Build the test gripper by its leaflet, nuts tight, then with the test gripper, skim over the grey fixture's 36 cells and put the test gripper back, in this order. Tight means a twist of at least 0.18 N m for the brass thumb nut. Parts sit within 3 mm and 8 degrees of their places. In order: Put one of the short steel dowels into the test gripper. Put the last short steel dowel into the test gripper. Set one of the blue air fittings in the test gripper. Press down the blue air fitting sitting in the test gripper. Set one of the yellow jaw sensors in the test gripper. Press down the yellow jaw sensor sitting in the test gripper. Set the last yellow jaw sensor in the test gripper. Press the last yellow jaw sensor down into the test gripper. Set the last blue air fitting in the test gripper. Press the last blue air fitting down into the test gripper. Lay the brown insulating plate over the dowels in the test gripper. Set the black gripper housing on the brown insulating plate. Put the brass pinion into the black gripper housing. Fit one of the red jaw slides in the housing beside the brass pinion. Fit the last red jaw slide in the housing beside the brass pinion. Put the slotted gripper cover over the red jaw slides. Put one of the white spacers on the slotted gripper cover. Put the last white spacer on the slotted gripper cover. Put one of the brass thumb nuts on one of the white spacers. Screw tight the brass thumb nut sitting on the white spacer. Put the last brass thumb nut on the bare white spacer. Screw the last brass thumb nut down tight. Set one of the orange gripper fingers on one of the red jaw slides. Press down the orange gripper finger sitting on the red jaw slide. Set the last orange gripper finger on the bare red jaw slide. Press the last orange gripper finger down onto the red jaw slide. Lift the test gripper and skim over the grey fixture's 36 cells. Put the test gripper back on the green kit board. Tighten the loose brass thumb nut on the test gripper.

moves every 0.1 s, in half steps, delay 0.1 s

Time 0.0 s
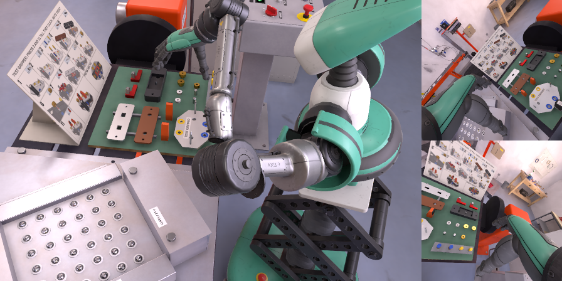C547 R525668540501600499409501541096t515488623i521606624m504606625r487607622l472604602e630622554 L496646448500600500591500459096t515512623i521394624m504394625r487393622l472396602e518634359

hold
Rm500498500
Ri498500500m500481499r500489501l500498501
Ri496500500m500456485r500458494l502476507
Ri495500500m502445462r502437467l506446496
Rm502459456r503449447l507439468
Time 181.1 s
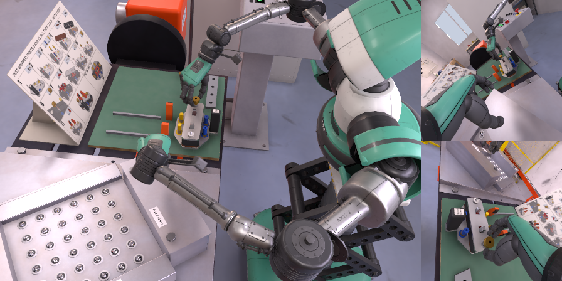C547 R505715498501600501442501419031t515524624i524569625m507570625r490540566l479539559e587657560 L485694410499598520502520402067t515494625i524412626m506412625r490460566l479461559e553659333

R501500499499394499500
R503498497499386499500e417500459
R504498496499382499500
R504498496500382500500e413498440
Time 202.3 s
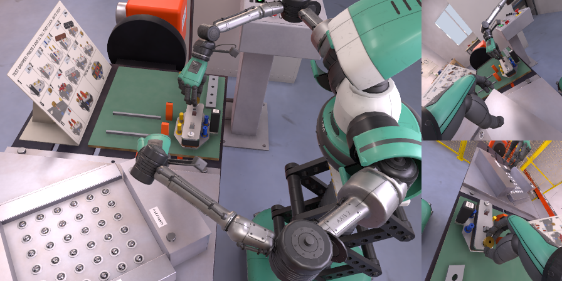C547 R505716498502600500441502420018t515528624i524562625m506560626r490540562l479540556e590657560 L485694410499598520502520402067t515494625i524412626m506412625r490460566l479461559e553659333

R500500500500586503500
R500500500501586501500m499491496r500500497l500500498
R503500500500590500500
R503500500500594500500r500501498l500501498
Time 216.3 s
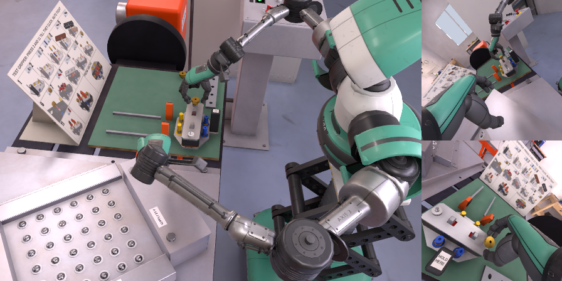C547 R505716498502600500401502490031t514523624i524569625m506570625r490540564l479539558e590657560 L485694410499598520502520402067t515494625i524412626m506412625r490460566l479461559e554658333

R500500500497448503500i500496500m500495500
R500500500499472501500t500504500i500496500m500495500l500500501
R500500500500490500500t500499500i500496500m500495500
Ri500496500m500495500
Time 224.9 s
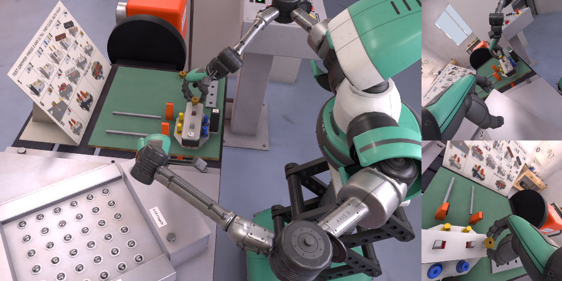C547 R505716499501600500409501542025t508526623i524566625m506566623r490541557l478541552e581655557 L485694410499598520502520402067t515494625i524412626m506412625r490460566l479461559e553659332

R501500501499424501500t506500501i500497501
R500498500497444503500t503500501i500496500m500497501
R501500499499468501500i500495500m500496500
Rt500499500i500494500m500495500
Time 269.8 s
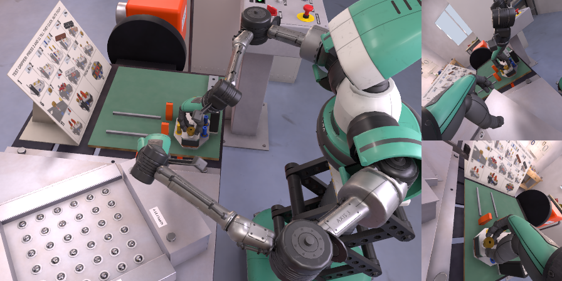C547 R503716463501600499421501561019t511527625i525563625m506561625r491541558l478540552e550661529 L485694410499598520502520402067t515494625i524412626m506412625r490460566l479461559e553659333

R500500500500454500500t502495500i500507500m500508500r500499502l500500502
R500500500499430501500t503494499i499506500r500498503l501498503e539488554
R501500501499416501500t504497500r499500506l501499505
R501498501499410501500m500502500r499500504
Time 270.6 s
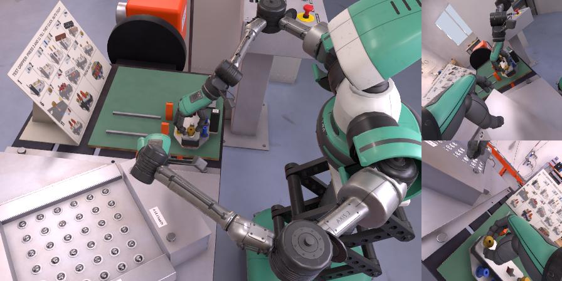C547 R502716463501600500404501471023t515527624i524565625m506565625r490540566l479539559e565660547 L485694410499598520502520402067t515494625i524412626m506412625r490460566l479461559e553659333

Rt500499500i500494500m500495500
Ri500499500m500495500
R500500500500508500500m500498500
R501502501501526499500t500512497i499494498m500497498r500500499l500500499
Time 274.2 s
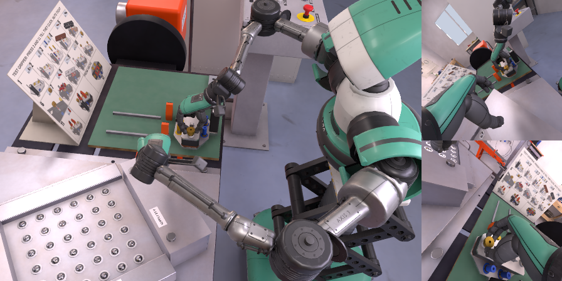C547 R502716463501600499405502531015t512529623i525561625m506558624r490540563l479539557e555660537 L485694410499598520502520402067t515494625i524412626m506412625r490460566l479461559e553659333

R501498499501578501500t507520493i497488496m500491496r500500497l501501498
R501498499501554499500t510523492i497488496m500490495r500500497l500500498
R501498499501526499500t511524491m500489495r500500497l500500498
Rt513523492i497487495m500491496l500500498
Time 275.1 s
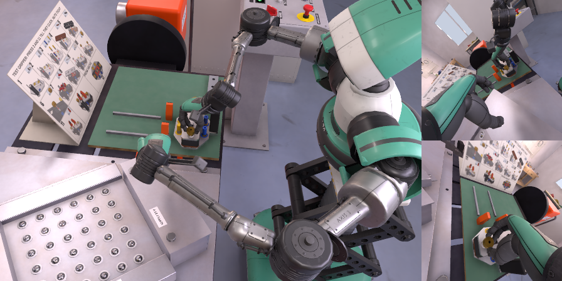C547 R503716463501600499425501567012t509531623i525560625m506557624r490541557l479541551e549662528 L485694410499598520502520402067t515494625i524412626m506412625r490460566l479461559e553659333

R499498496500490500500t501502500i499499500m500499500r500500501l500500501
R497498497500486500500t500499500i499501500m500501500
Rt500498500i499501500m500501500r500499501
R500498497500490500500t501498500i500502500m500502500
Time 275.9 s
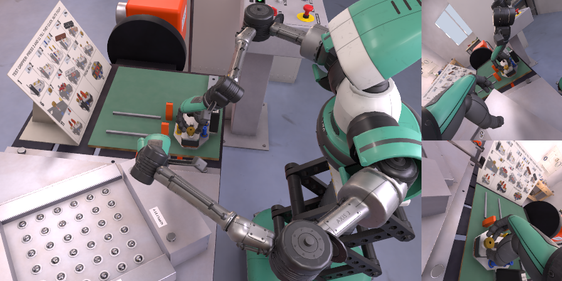C547 R502716463501600500405502531029t510524623i524568625m506568624r491541560l479540554e554660536 L485694410499598520502520402067t515494625i524412626m506412625r490460566l479461559e553659332

R501498501499428501500t505505501i499497501m501502501e548494554
R500498500499450501500t503506500i500495500m500501500
R500498500499474501500t501501500i500499500m500499500
Rt501510498i499495499m500494499r499501499l501500499
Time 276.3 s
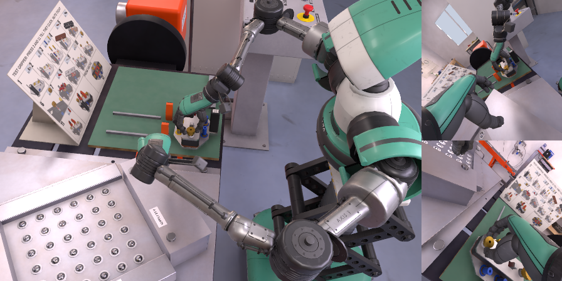C547 R502716463501600500400501493024t515527624i524564626m506569625r491540566l478539559e561660543 L485694410499598520502520402067t515494625i524412626m506412625r490460566l479461559e553659333

Rt502519495i499491497m500490497r500500497l501500497
R500500500500510500500t501514496i499493498m500494498r500500497
R499498501500530500500t501514496i499493498r500500497l501500497
R499498501500554500500t501517495i498491497m499496499r500500497l501501497
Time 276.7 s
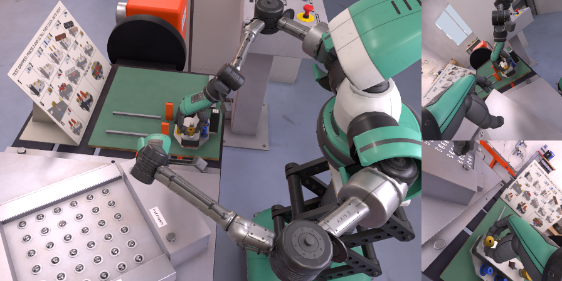C547 R503716463501600499400501502018t515530624i524563625m506563624r490540563l479539556e560660542 L485694410499598520502520402067t515494625i524412626m506412625r490460566l479461559e553659333

R499500501499582499500t503519494i498489497m499495498r500500497e449500440
R499498501500594500500t505522493i498488496m500494498r500500497l500500498
R499498501501580499500t508524491i498487495m500494497r500500497l500500498
R497498500501554499500t510525490i497487495m500494497l500500498
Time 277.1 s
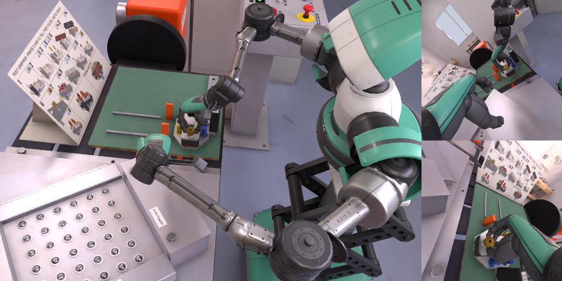C547 R503716463501600498418502558014t509532623i524561625m506561623r491540559l479540553e550661530 L485694410499598520502520402067t515494625i524412626m506412625r490460566l479461559e553659333

R497498500503528500500r500501498l500501498
Rt513524491
R500496500500502500500t514523491i497487495m500493497l500501499
Rt515523491i497486495r499501499l500501499
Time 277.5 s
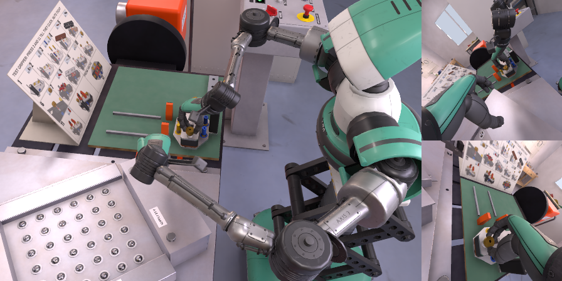C547 R502716463501600499426501567013t508533623i524562625m506561623r491541557l479541552e548662527 L485694410499598520502520402067t515494625i524412626m506412625r490460566l479461559e553659333

R500498500
hold
R500498500500498500500t510514496i498491497m500496499
R500498500500490500500t501502500i500498500m500499500
R500498500500488500500t500499500i500501500m500501500
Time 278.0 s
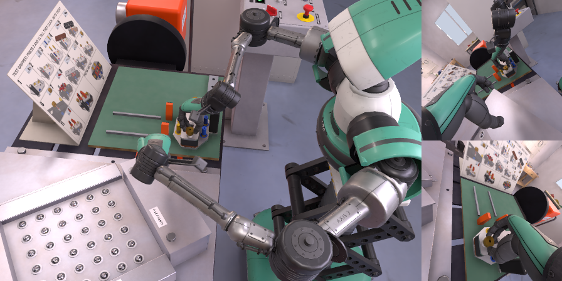C547 R502716463501600499424501565014t509533623i524562625m506561623r490541557l478541551e549662528 L485694410499598520502520402067t515494625i524412626m506412625r490460566l479461559e553659333

Rt500499500i500501500m500501500
R500498500500492500500t500499500i500502500m500502500
R497498500500476500500t500498500i500502500m500503500e511490517
R497500500500454500500t503494500i500505499m500507500r500500502l500499502
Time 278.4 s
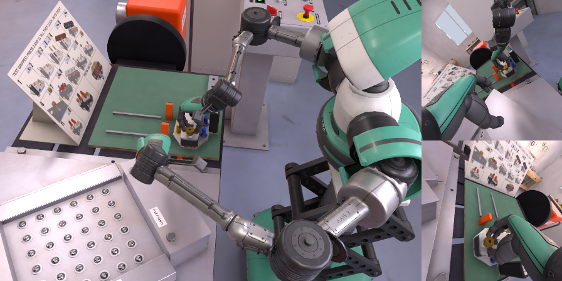C547 R502716463501600499419501558019t508530623i524564625m506563624r490541557l478541551e550661530 L485694410499598520502520402067t515494625i524412626m506412625r490460566l479461559e553659333

R499500501500428500500t506493501i499505500m500506501r500499504l500499503
R501500501500416500500t507500501i499496500m500498502r500499509l501498508
R501498501499428501500t505500501i500497501m500498502e546494553
R500498500499450501500i500495500m500496500
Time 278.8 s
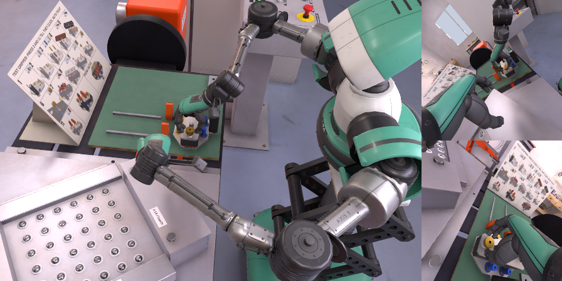C547 R502716463501600500401501511026t514525624i524566625m506567625r490540563l479539557e559660541 L485694410499598520502520402067t515494625i524412626m506412625r490460566l479461559e553659333

Ri500495500m500495500
R501500499500494500500i500494500m500495500
Ri500496500m500495500
R501500501500508500500i500500499m500495500
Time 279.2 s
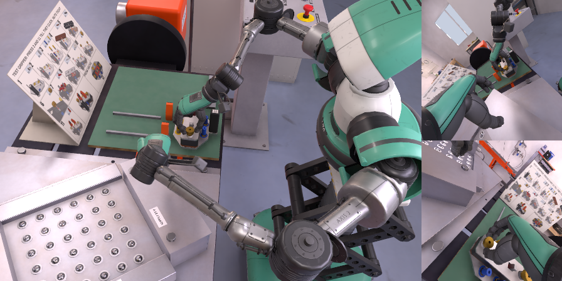C547 R502716463500600500400500495022t515525625i524562626m506562626r490540566l479539559e561660543 L485694410499598520502520402067t515494625i524412626m506412625r490460566l479461559e553659333

R501500501499528499500t500508498i499495498m500497498
R503500500499554499500t501518495i498490497m499493496r500500497l500500498
R501500499500582500500t502527491i497484495m499489494e449502440
R500500500501594499500t504527491i497483494m499488494r500500497l501500497
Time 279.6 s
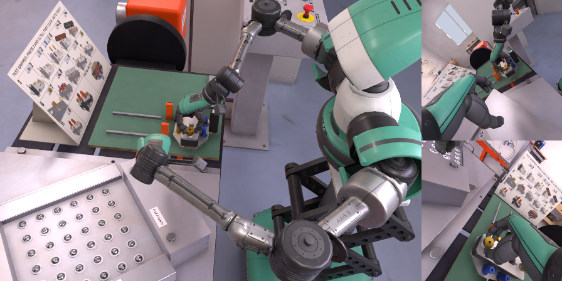C547 R502716463501600498403501523017t513529624i525561626m506560624r490540564l479539558e554660536 L485694410499598520502520402067t515494625i524412626m506412625r490460566l479461559e553659333

R501500501501580499500t507526491m500488495r500500497
R501498501501554499500t511526491l501501498
R501498501501526499500t513526491r500500497l500500498
Rt515526491m499486494l500500498e494494491
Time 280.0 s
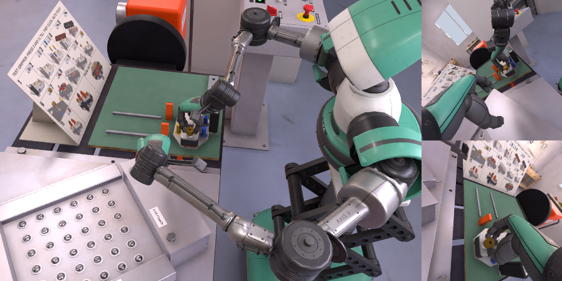C547 R502716463501600499426501567014t507530623i525558625m507560625r490540561l479540555e548662527 L485694410499598520502520402067t515494625i524412626m506412625r490460566l479461559e553659333

Rr500501497l500500498
Rt516526490l500501498
hold
Rt517527490i495486494r500501498l500501498
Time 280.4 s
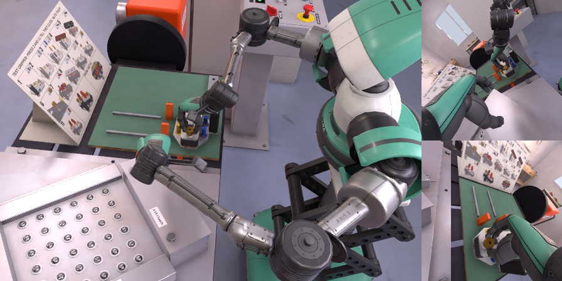C547 R502716463501600499427501568014t508530623i525558625m508560625r490541558l479540553e548661527 L485694410499598520502520402067t515494625i524412626m506412625r490460566l479461559e553659333

Rt511517496i497491497m498492497r500500499l500500499
Rt501503500i500498500m500499500r500500501l500500501
R501498499t499500500i501500500m500501500
Rt499499500i501501500m501502500r500500501
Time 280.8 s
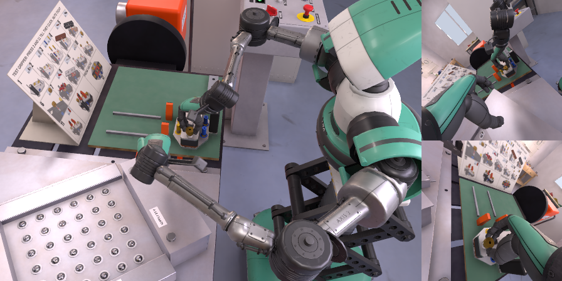C547 R502716463501600499427501568016t508529624i525559626m507560625r490541558l478540552e548661527 L485694410499598520502520402067t515494625i524412626m506412625r490460566l479461559e553659333

R500494500t500498499i500502499m500502499
R500486500t501497499i500502499m500502499
R500472500t503493500i499509500m500508500r500500502l500500501
R503458500t505494501i499509500r500500503l501499504e500466500
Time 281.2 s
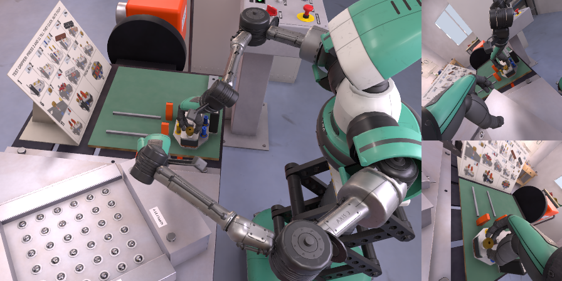C547 R502714463501600499427501568021t508526623i526562625m507563625r490541558l478541553e548660527 L485694410499598520502520402067t515494625i524412626m506412625r490460566l479461559e553659333

R501452501t505498501m499506500r500500504e503452503
R500460500t504501501i499503500m499502500r500500504l500499504e503458500
R500474500t503502500l500499502e501474499
Rt502501500r500500502l500500502e500486497
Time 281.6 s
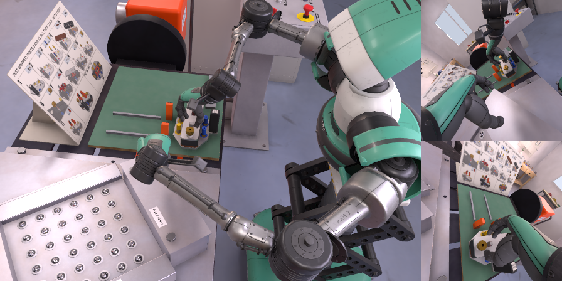C547 R502705463501600499427501568032t513523624i524570625m507570625r490541563l479539558e548652527 L485694410499598520502520402067t515494625i524412626m506412625r490460566l479461559e553659333

R500496500r500500502
hold
Rr500499501
Rt500499500i499501500
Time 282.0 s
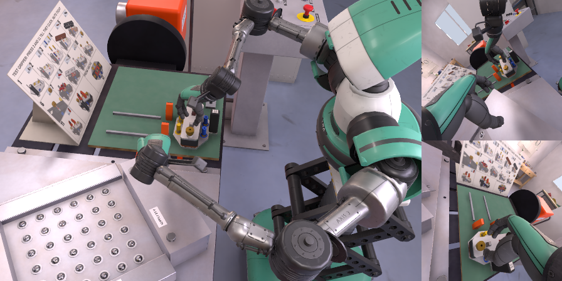C547 R502704463501600499427501568032t515523624i524570625m507570625r490540566l479539559e548651526 L485694410499598520502520402067t515494625i524412626m506412625r490460566l479461559e553659333

Rt500494502i499508502m499493497
Rt500482502i496520502m498482482
Rt501472500i496529499m499474463
Rt501472497i495526496m501482456
Rt500481497i494515497m501494473
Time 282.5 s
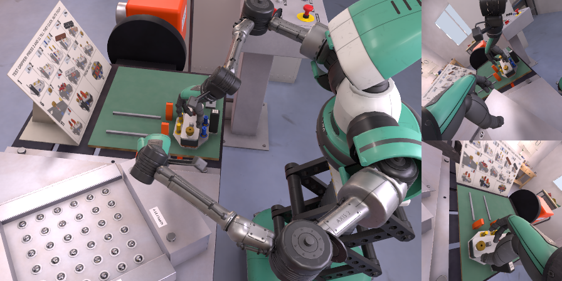C547 R502704463501600499427501568054t515501626i520595626m505546597r490540566l479539559e548651526 L485694410499598520502520402067t515494625i524412626m506412625r490460566l479461559e553659333

Ri496506498m501499489
Rt500497499m500500495
hold
hold
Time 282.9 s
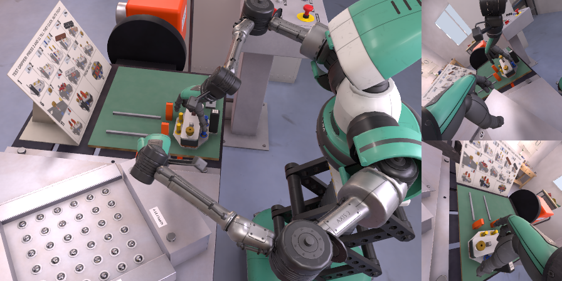C547 R502704463501600499427501568071t515488623i515605624m506544576r490540566l479539559e548651526 L485694410499598520502520402067t515494625i524412626m506412625r490460566l479461559e553659333

R499492504t500508502i499490502
R496484510500498500500t500514502i500484502e507482507
R484484527500490500500t500516501i500483501e520472526
R473488547500480500500t500511500i500488500e531482543
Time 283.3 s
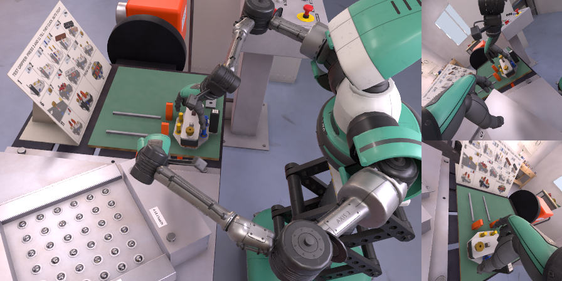C547 R501702464501600499426501567055t515498625i515593626m506544574r490540566l479539559e550648529 L485694410499598520502520402067t515494625i524412626m506412625r490460566l479461559e553659333

R463494565500468500500t500509500i500489500e544502561
R457498576500456500500t500511500i500488500e556518574
R454500582500450500500t500512500i500488500
R456502580500450503500t500510500i500495500
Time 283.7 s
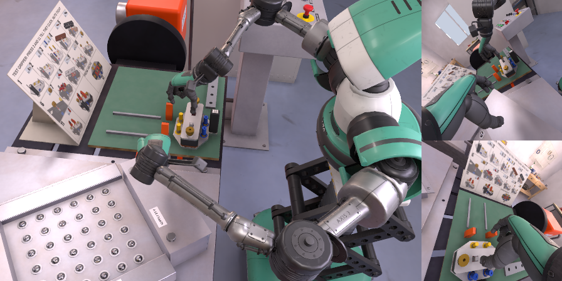C547 R492702478502600499411502545034t515512625i515578625m506544574r490540566l479539559e561650542 L485694410499598520502520402067t515494625i524412626m506412625r490460566l479461559e553659333

R457514573500452503500t500509500i500496500
R463528565499456501500t500504499i500492499
R477540542500468500500t500499500i500498500
R490546518500480500500t500501500i500499500
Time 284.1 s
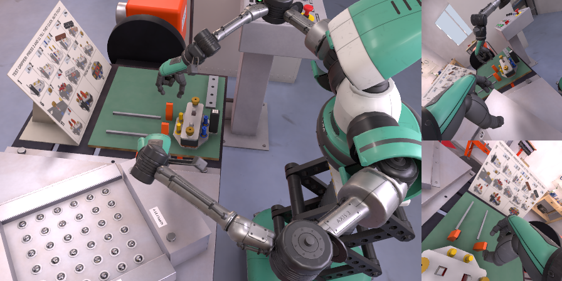C547 R484706493502600499401502514020t515521624i515570625m506544574r490540566l479539559e570655550 L485694410499598520502520402067t515494625i524412626m506412625r490460566l479461559e553659332

R497540503499490501500t501512498i501491498m500500498r500500499l500500499
R500528500t500502500i500501500m500500501r500500501l500500501
Rt500499500m500500501r500500501
hold
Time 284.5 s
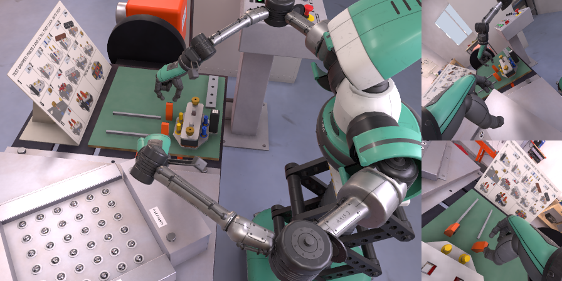C547 R483713494502600499400502507015t515526624i516568625m506544574r490540566l478539559e570657551 L485694410499598520502520402067t515494625i524412626m506412625r490460566l479461559e553659333

R501500499
hold
R500500500
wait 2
R501510501
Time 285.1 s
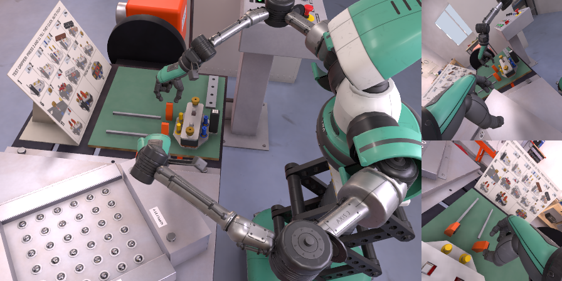C547 R483713494501600499400501507020t515522624i516571625m506544574r490540566l478539560e570657551 L485694410499598520502520402067t515494625i524412626m506412625r490460566l479461559e553659333

R500522503e499500499
R500534503501500501500
R499536501t500503500i500498500
R500532500t500505500i500496500
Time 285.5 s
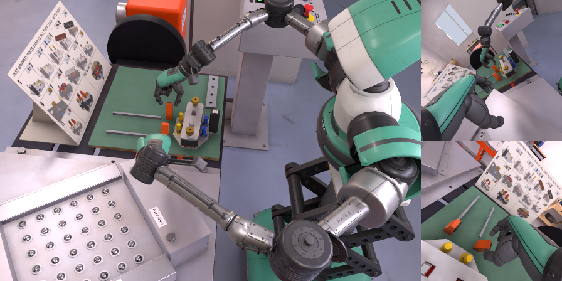C547 R483720495501600500400501507020t515523624i516571625m506544574r490540566l478539560e570658551 L485694410499598520502520402067t515494625i524412626m506412625r490460566l479461559e553659333

R500520500500498500500
R501510499t500504500i500496500
R503504500500500500500t500504500i499496500
Rt500504500i500496500
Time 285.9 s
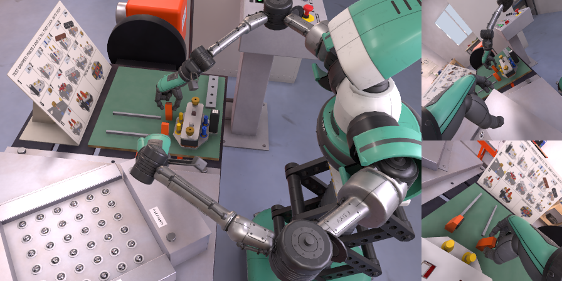C547 R483723495501600500400501506012t515528624i516567625m506544574r490540566l478539560e570660551 L485694410499598520502520402067t515494625i524412626m506412625r490460566l479461559e553659333

R500498500t500504500i500495500
Rt500504500i500495500
Rt500502499i500497499r500500499
Rt501509497i501491497m500500498r500500498l501500498
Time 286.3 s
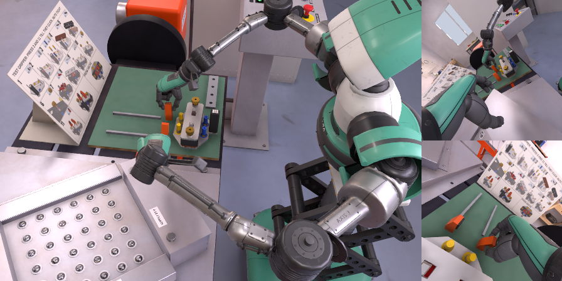C547 R483723495501600500400501507009t515530625i515564626m506544574r490540566l478539560e570660551 L485694410499598520502520402067t515494625i524412626m506412625r490460566l479461559e553659333

Rt501515495i502485495m500500497r500500497
Rt501517495i502485495m500500497r500500497l501500497
Rt501517495i502484495m500500497r500500497
Rm500500497r500500497l500500497
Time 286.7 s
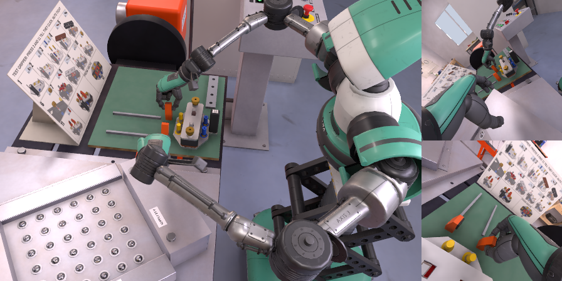C547 R483723495501600500400501507007t515531624i515563625m506544571r490540563l479539557e570660551 L485694410499598520502520402067t515494625i524412626m506412625r490460566l479461559e553659333

R500488500500498500500i503484495m500500497r500500497
R500478500500494500500m500500497r500500497l500500498
R501470501500476500500m500500497r500500497l500501498
R501468501500456500500
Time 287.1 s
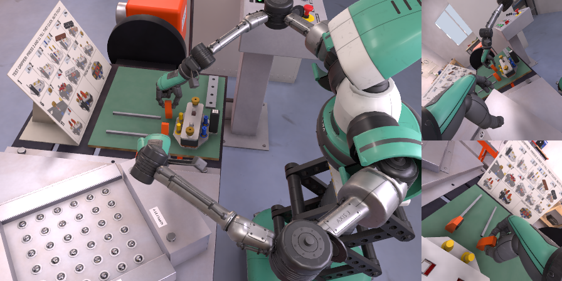C547 R483719494501600500400501498007t515531624i516563625m506544567r491540559l479540554e571659551 L485694410499598520502520402067t515494625i524412626m506412625r490460566l479461559e553659333

R501470501500448500500t502516495m500500497r500501498l500501498
R500472500500444500500
R500474500500444500500m500500497l500501498e507490504
R500476500500444500500m500501498r499501499
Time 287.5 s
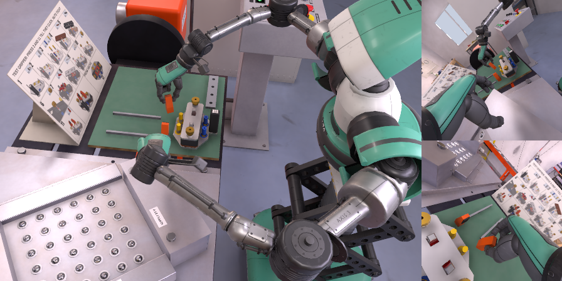C547 R483713495501600500409501459007t515531624i516563625m506544564r491541557l479541552e574657553 L485694410499598520502520402067t515494625i524412626m506412625r490460566l479461559e553659333

R500476500500444500500
R503476500500442500500
R504478499500442500500r500502499
R507480499500444500500
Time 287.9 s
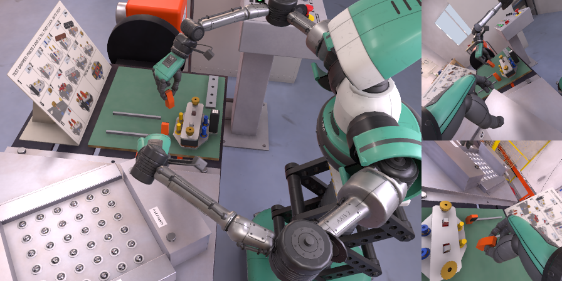C547 R483708495501600501433501425008t515531624i516563625m506545563r490542556l478542551e572658552 L485694410499598520502520402067t515494625i524412626m506412625r490460566l479461559e553659333

R508482497500444500500
R508482497500442500500
R508482497500442500500
R511484497500444500500e472496477
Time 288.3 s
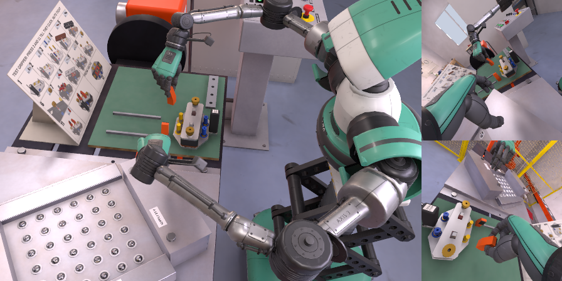C547 R485704494500600500470500405008t515531624i516563625m506545563r490543556l478541551e567659548 L485694410499598520502520402067t515494625i524412626m506412625r490460566l479461559e553659333

R514486494501444499500e468492473
R516488493501444499500e469496472
R517492494500444500500e469500472
R517492494500444500500e472498472
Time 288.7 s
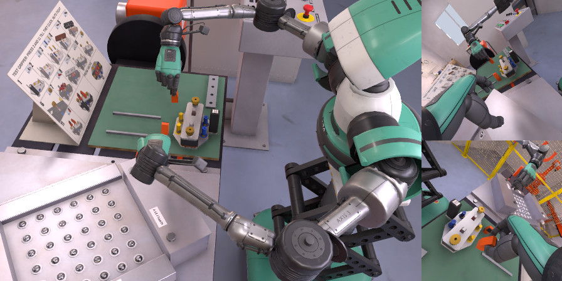C547 R488702493500600500511500401008t515531624i516563625m506545563r490543556l478541551e560658543 L485694410499598520502520402067t515494625i524412626m506412625r490460566l479461559e553659333

R518492493501444499500t503516495
R518494493501444499500
R518496493501444499500
R521500493501444499500
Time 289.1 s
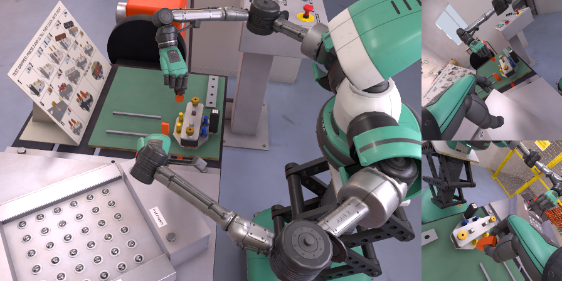C547 R492700491500600500551500414008t516531624i516563625m506545563r490543556l478541551e554658536 L485694410499598520502520402067t515494625i524412626m506412625r490460566l479461559e553659333

R521500493501444499500
R521500493500444500500e480492474
R521500493500444500500e482490476
R523500492501444499500e487492479
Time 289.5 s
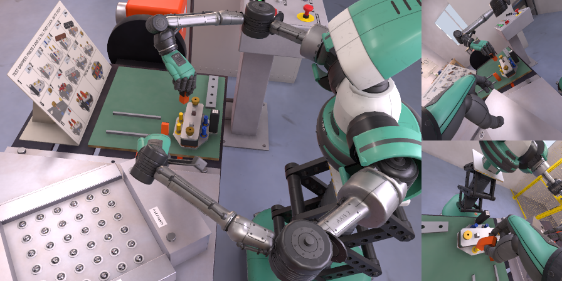C547 R497701490500600499582500442008t516531624i516563625m506545563r490543556l478541551e551657531 L485694410499598520502520402067t515494625i524412626m506412625r490460566l479461559e553659333

R524500490501444499500e490480482
R527500490501444499500e494466486
R527502490500448500500e499462490
R525506492500456500500e501464493
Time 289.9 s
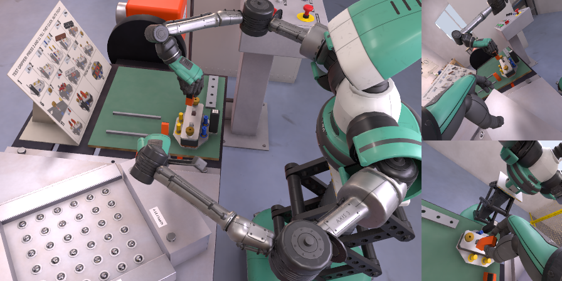C547 R502701488500600500598500480008t516531624i516563625m506545563r490543556l478541551e549651528 L485694410499598520502520402067t515494625i524412626m506412625r490460566l479461559e553659333

R520512494501474499500e501478496
R511516497e501490499
R504512499e501500501
hold
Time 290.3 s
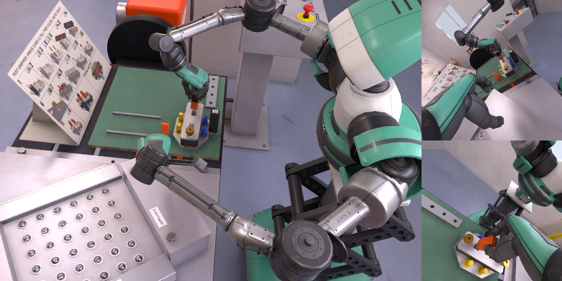C547 R505704487500600500600500492008t516531624i516563625m506545563r490543556l478541551e549648527 L485694410499598520502520402067t515494625i524412626m506412625r490460566l479461559e553659333

hold
hold
hold
hold
R499502499500500497500
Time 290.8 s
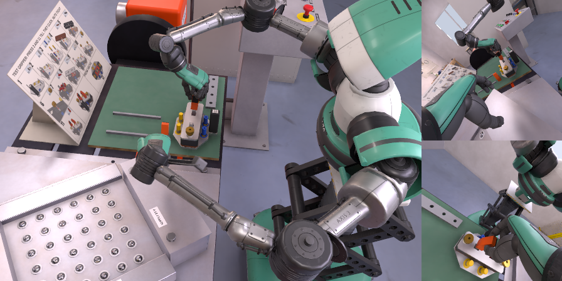C547 R505704487500600500600500491008t516531624i516563625m506545563r490543556l478541551e549649528 L485694410499598520502520402067t515494625i524412626m506412625r490460566l479461559e553659333

R497504500497500494500
R497504500497500492500
R496504501499500493500
R497508500
